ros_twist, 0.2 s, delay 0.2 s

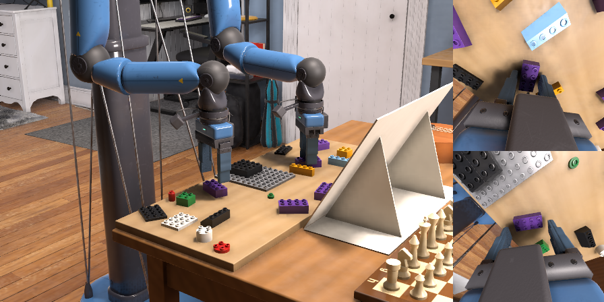R 333 -138 71, 0 0 -100, 93 -36 0, 76. L 412 153 45, 0 0 -100, 74 -68 0, 44. Base. Camera 1198 -1174 561, -59 74 -31, 78 62 -1

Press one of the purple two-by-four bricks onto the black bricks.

right_twist: {linear: {x: 0.000, y: 0.000, z: 0.000}, angular: {x: 0.00, y: 0.00, z: 0.00}}
right_gripper: {position: 0.076}
left_twist: {linear: {x: 0.000, y: 0.004, z: -0.010}, angular: {x: 0.00, y: 0.00, z: 0.00}}
left_gripper: {position: 0.044}
cmd_vel: {linear: {x: 0.000, y: 0.000}, angular: {z: 0.00}}
